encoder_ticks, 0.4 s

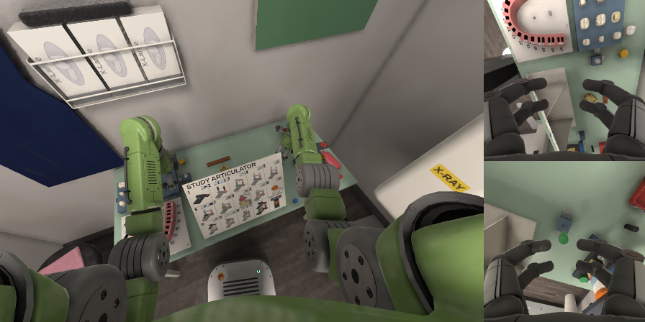R joints 10 21 47 22 35 -110 77, 609 -295 941, 0 0 -100, 62 -79 0, 34, tips 18 -25 130, 18 25 130, -18 25 130, -18 -25 130. L joints 3 -28 92 50 116 152 -65, 463 219 1066, 0 0 -100, 100 4 0, 49, tips 18 32 130, 18 -32 131, -18 -32 130, -18 32 131. Torso joints 828. Base. Head -7 56. Camera 105 -9 1663, 56 -7 -83, -12 -99 0
2166,2289,2583,2301,2450,797,2923,34,18,-25,130,18,25,130,-18,25,130,-18,-25,130,2085,1730,3096,2621,3370,3781,1313,49,18,32,130,18,-32,131,-18,-32,130,-18,32,131,828,0,0,2048,1970,2681

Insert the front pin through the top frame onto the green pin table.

2166,2308,2523,2298,2420,858,2895,26,18,-24,130,18,22,130,-18,22,130,-18,-22,130,2085,1730,3096,2621,3369,3781,1313,49,18,32,130,18,-32,131,-18,-32,130,-18,32,130,827,0,0,2048,1970,2681
